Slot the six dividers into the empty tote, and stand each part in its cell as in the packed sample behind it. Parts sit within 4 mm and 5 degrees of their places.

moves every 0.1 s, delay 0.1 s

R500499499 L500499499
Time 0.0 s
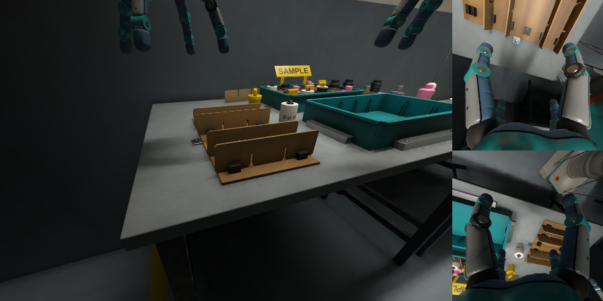C529 R566494308500600501401500515126t500427623i572500623m500572623r428500623e622453263 L481496319500600499599500485126t500573623i573500623m500427623r427500623e412458306 E509529

R500496499 L500496499
R500491499e500501502 L500491499e500495500
R500483499e499498503 L500483499e500488499
R499478499e499494503 L500477498e501483499
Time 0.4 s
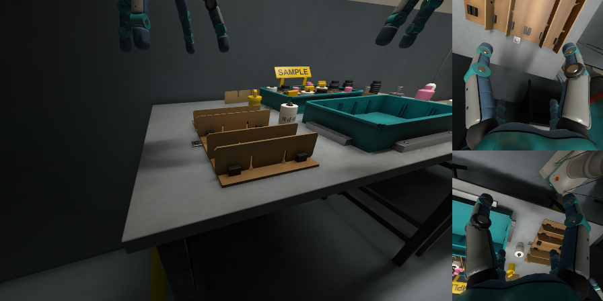C529 R566493308500600501401500515126t500427623i572500623m500572623r428500623e622455264 L481496319500600499599500485126t500573623i573500623m500427623r427500623e412458306 E509529

R500474498e498490503 L499473498e501480499
R500473499e498486502 L500473499e501478499
R500476499e499485501 L500477499e501479499
R499476499e499484501 L500477499e500479499
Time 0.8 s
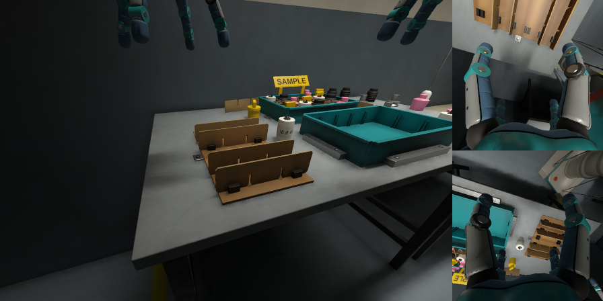C529 R566492308500600501401500515126t500427623i572500623m500572623r428500623e621459265 L481495319500600499599500485126t500573623i573500623m500427623r427500623e412459306 E509529

R499476499e498483501 L500476499e500478499
R500478499e499484501 L500478499e500479499
R500478499e499484501 L500477499e500479499
R500477499e499484501 L500477500e500480499
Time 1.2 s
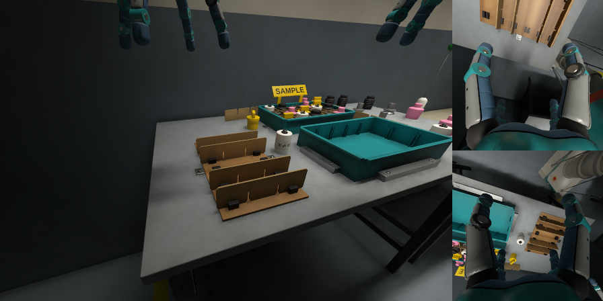C529 R566492308500600501401500515126t500427623i572500623m500572623r428500623e620462266 L481495319500600499599500485126t500573623i573500623m500427623r427500623e413459305 E509529

R500478499e499486501 L499478500e500481499
R500481499e499489501 L499481499e500484500
R499485499e499490501 L500485499e499485500
R500491499e499495501 L500491499e499489500
